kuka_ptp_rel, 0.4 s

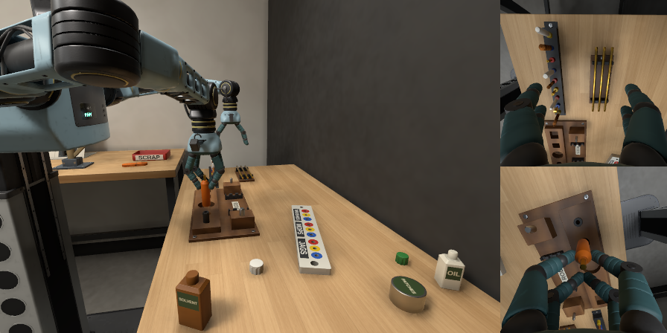R joints 97 40 -103 113 -89 80 87, 418 -115 109, 0 -1 -100, -97 25 0, 16, tips 19 -17 130, 19 16 131, -19 5 130, -19 -5 130. L joints 108 53 -113 88 -79 82 32, 522 305 152, 0 0 -100, 100 1 0, 112, tips 19 66 131, 19 -66 131, -19 -66 131, -19 66 131. Torso joints 673. Base. Camera 429 -747 309, 16 96 -25, 99 -17 -1

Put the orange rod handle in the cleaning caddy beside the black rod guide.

R: PTP_REL {A1 -0.81, A2 -0.36, A3 -0.43, A4 -0.19, A5 -0.91, A6 -0.64, A7 0.33}
R: GRIP(1.1)
L: PTP_REL {A1 -0.02, A2 0.04, A3 0.00, A4 -0.03, A5 0.01, A6 -0.02, A7 -0.07}
